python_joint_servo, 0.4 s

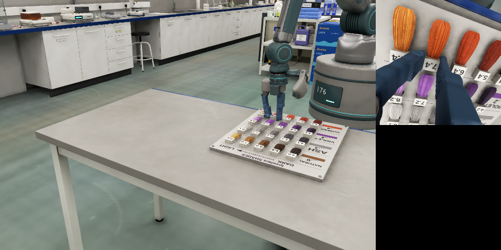R joints -3 45 121 16 16 -43, 463 43 24, -4 8 -100, -51 86 9, 25. Torso joints 264. Base. Camera 1277 928 478, -40 -83 -39, -90 43 0
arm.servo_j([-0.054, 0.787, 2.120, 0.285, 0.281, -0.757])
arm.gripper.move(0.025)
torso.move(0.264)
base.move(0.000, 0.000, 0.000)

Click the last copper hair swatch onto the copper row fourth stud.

arm.servo_j([-0.056, 0.785, 2.121, 0.285, 0.282, -0.756])
arm.gripper.move(0.040)
